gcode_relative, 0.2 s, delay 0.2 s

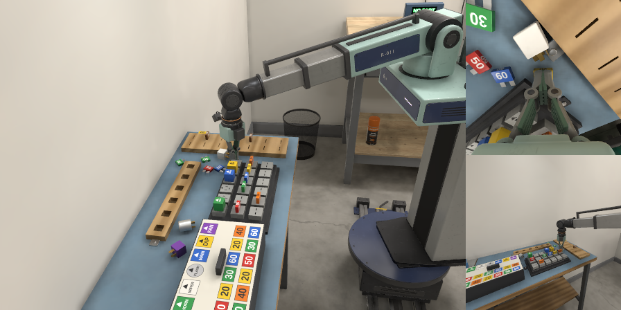R 711 121 843, 0 0 -100, -81 -58 0, 0. Base. Camera 709 1254 1588, 0 -84 -54, -100 3 -6

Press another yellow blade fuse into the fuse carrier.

G91 G1 X0.8 Y-0.4 Z0.0
